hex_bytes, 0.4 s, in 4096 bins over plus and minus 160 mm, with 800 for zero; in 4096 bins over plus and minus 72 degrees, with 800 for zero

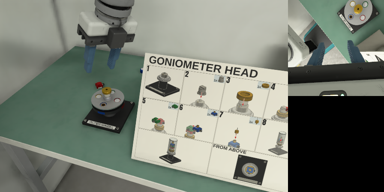R -102 257 430, -31 95 8, 77 20 60, 50. Base. Camera 527, 0 63 77, 100 0 0

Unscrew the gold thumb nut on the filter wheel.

B0BA97A8D72969A6EB8C1800800800
